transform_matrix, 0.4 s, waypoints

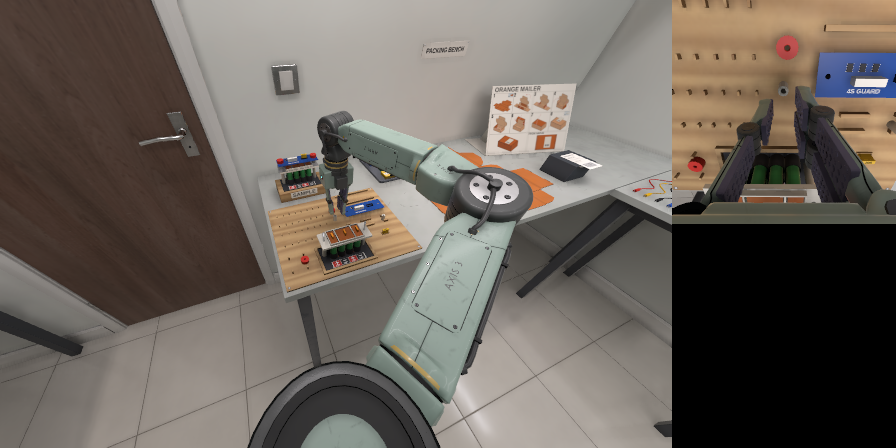R 781 46 62, 0 0 -100, 42 -91 0, 21. Base. Head 4 44. Camera 238 6 518, 72 5 -70, 7 -100 0
matrix: 0.906 0.424 -0.005 0.781 0.424 -0.906 -0.002 0.046 -0.005 -0.001 -1.000 0.062; gripper: 0.021
base: 0.000 0.000 0.000
head: 0.075 0.770

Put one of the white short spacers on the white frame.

matrix: 0.908 0.419 0.004 0.787 0.419 -0.908 -0.002 0.051 0.003 0.003 -1.000 0.056
head: 0.072 0.770
